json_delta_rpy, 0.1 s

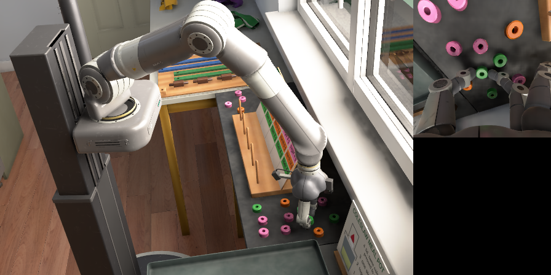R 601 -119 24, 0 0 -100, 33 94 0, 25, tips 0 -26 176, 30 120 161, 0 23 178, -30 120 161. Camera 531 -1227 1083, -14 81 -56, 99 10 -11

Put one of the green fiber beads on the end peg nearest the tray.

{"arm": {"position": {"x": -1.2, "y": -1.2, "z": 6.4}, "grip": 0.06, "index": {"index_x": 0.0, "index_y": -3.0, "index_z": 2.8}, "ring": {"ring_x": 0.0, "ring_y": -3.0, "ring_z": 2.8}}}
